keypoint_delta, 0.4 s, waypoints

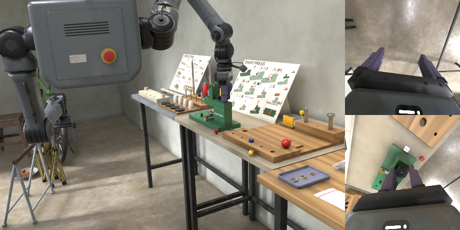R 220 318 1404, 1 100 0, -39 0 -92, 36. L -583 508 1514, 0 100 0, -98 0 -19, 94. Base. Camera 1268, -2 26 96, 100 7 0

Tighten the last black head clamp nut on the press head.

R501500500451501498545501501 L500500500 B500500500
